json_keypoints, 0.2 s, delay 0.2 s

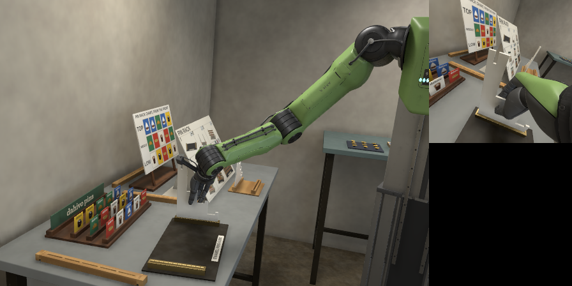R 325 -597 88, 8 -29 -95, -89 -46 7, 0, tips 15 40 124, 21 55 126, 4 55 125, -12 58 122. Base. Camera 1203 124 552, -78 -58 -23, -60 79 7
{"arm": {"points": [316.1, -561.9, 202.7, 334.1, -592.4, 87.6, 316.3, -601.6, 89.0], "thumb": [14.9, 39.9, 124.1], "index": [21.0, 54.6, 125.7], "middle": [3.8, 55.2, 124.9], "ring": [-12.5, 57.6, 121.8]}, "base": [0.0, 0.0, 0.000]}

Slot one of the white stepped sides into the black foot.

{"arm": {"points": [314.7, -560.5, 197.1, 332.8, -590.9, 82.0, 315.0, -600.1, 83.4], "thumb": [15.2, 48.5, 121.3], "index": [20.6, 49.4, 123.9], "middle": [4.0, 52.3, 123.5], "ring": [-12.5, 57.5, 121.8]}, "base": [0.1, 0.0, 0.000]}
